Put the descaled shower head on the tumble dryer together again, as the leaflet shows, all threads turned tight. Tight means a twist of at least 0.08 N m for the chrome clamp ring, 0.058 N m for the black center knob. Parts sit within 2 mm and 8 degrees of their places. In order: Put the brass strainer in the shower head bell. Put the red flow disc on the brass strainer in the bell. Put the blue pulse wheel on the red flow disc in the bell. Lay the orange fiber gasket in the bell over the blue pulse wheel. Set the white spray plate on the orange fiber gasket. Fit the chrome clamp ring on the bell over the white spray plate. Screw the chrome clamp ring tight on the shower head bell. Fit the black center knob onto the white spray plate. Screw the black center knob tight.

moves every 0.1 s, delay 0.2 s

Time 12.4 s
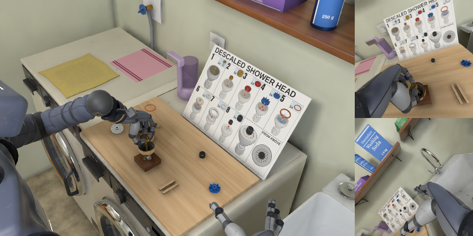C540 R531652363492510599600506507096t515488623i521606624m504606625r487607622l472604602e485723303 L474702462522596483439500421005t518468606i518440608m506455564r490458558l478458552e385699477

L498503499503500500500
L499504499
L500504500
L500505500
L500506500
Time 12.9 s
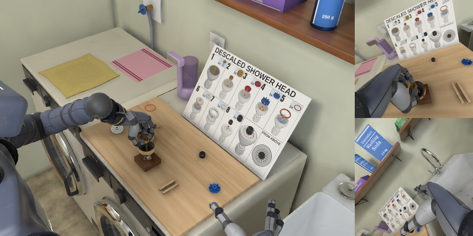C540 R531652363492510599600506507096t515488623i521606624m504606625r487607622l472604602e485723303 L474703462522596485439502421005t518468606i518440608m506455564r490458558l478458552e385699477

L500507500
L499507500
L499506500
L500504500
L500503500
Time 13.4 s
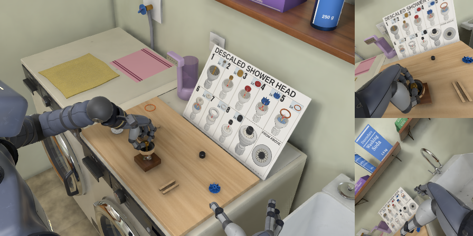C540 R531652363492510599600507507096t515488623i521606624m504606625r487607622l472604602e485723303 L474706462522596485439502421005t518468606i518440608m506455564r490458558l478458552e383701476

L500502500
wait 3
Lt500499499i501503498
L500501500t501500500i500501500
L500500500t500502500i500498500
L500499500t500503501i500497500
